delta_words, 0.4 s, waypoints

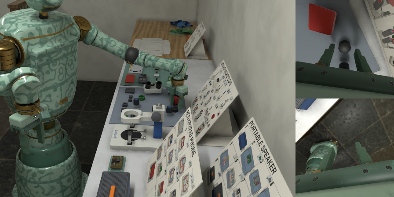R -337 588 844, 0 100 0, -45 0 -89, 53. L 171 790 1526, 0 100 0, 67 0 -74, 50. Base. Camera 826, 1 44 90, 100 -3 0

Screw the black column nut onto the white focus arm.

R right 0 open 1 L left 1 down 20 tipaway 0
